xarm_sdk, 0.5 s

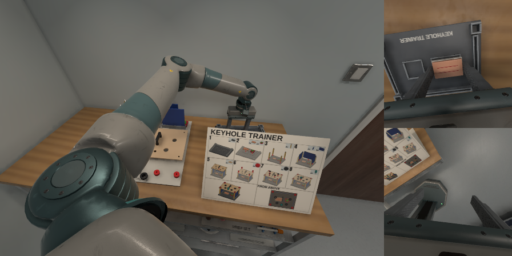R 468 -235 414, 0 0 -100, 0 -100 0, 128. L 709 349 57, 0 0 -100, -73 69 1, 79. Base. Head 47 41. Camera 114 62 632, 51 56 -66, 74 -68 0
right.set_servo_cartesian([467.6, -234.8, 414.4, -179.8, 0.1, 0.0])
right.set_gripper_position(850)
left.set_servo_cartesian([708.8, 349.3, 57.0, 179.7, -0.1, -133.3])
left.set_gripper_position(525)
base.move(0.0, 0.0, 0.0)
head.move(47.4, 41.0)

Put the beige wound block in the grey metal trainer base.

right.set_servo_cartesian([466.8, -234.2, 414.9, -179.8, 0.0, 0.0])
left.set_servo_cartesian([712.2, 347.7, 54.6, 180.1, 0.2, -133.5])
left.set_gripper_position(459)
base.move(0.1, 0.0, 0.0)
